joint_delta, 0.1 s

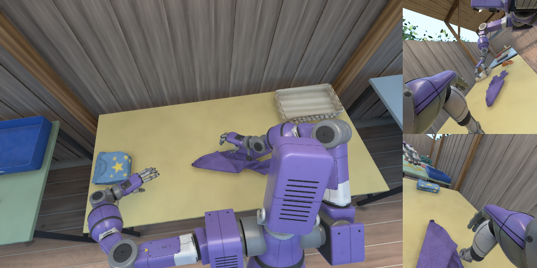R joints 158 7 -146 111 -17 -19 163, 513 87 928, 8 31 -95, 71 65 27, 50, tips 15 14 124, 21 79 126, 4 79 125, -12 80 122. L joints 81 102 -75 74 -2 83 70, 364 483 966, 29 -50 -81, -41 70 -58, 96, tips 15 12 123, 21 -106 124, 4 -106 125, -13 -107 122. Torso joints 368. Base. Camera 37 216 1943, 49 0 -87, -11 -99 -6

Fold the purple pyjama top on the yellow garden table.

R518439491472672528442501t500499500i500500500m500500500r500500500 B500500500
